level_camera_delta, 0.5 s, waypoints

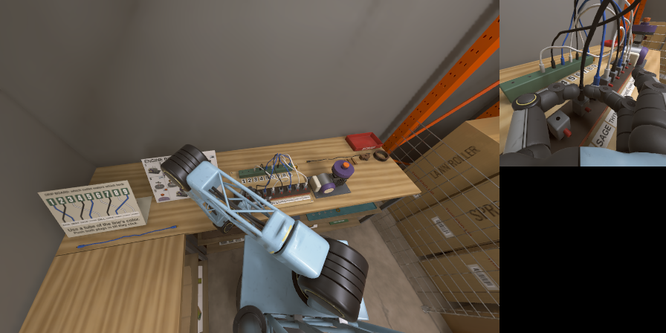R 43 910 496, 66 10 74, 74 1 -67, 5, tips 0 -17 158, 30 94 177, 0 11 161, -30 95 176. Base. Head 3 53. Camera 1004, 0 80 60, 100 0 0

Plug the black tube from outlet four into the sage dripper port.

R495498496499500500507t500496500i500500500m500504500r500500500 B500500500
